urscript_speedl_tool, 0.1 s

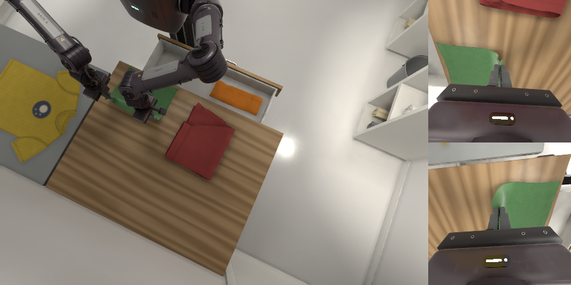R -472 1043 422, 0 100 1, 42 -1 91, 3. L -275 1059 331, 0 100 0, -42 0 -91, 4. Base. Camera 2011, 0 98 19, 100 0 0

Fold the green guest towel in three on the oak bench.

speedl(in_tool([0.003, -0.072, 0.085, 0.00, 0.00, 0.00]), a=5) # right
rq_move(253) # right
speedl(in_tool([-0.002, 0.067, 0.081, 0.00, 0.00, 0.00]), a=5) # left
rq_move(249) # left
set_base([0.000, 0.000, 0.00])
